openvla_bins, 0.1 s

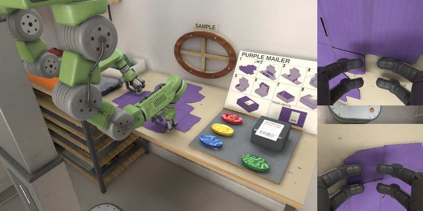R 13 95 1146, -21 69 70, -74 -58 34, 20, tips 18 -19 131, 18 18 130, -18 18 130, -18 -18 131. L -118 -90 1467, 49 75 45, -70 3 72, 20, tips 19 17 130, 18 -18 130, -18 -18 130, -18 18 131. Base. Camera 682, -7 -85 -51

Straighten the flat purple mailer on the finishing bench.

128 128 128 128 128 128 40 128 128 128 128 128 128 128 128 128 128 128 128 128 128 128 128 128 128 44 128 128 128 128 128 128 128 128 128 128 128 128 128 128 128
